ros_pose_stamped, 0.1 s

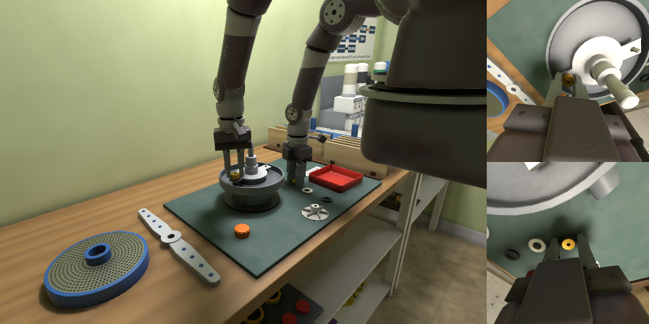R 473 -165 892, 0 0 -100, 96 -27 0, 36. L 509 66 981, 0 -3 -100, -61 -79 3, 25. Base. Camera -6 497 1266, 69 -62 -36, -68 -74 -3
right_pose: {position: {x: 0.4733, y: -0.1647, z: 0.8921}, orientation: {x: -0.796, y: -0.605, z: -0.001, w: 0.001}}
right_gripper: {position: 0.0362}
left_pose: {position: {x: 0.5094, y: 0.0661, z: 0.9806}, orientation: {x: 0.947, y: -0.320, z: 0.004, w: 0.014}}
left_gripper: {position: 0.0246}
base: {forward: 0.0000, left: 0.0000, turn_left: 0.000}

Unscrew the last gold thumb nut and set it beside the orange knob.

right_pose: {position: {x: 0.4732, y: -0.1649, z: 0.8922}, orientation: {x: -0.796, y: -0.605, z: -0.001, w: 0.001}}
left_pose: {position: {x: 0.5086, y: 0.0660, z: 0.9807}, orientation: {x: 0.967, y: -0.253, z: 0.004, w: 0.014}}
left_gripper: {position: 0.0152}
base: {forward: 0.0001, left: 0.0001, turn_left: 0.000}
